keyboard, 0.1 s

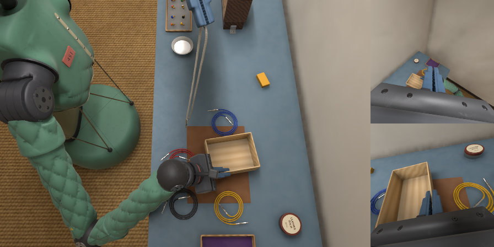R 136 872 154, 80 59 14, 17 0 -99, 4. L 31 335 300, 34 55 -76, -91 0 -41, 3. Camera 924, 1 94 35, 100 -1 0

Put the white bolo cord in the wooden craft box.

R> x4 L> d14 s10
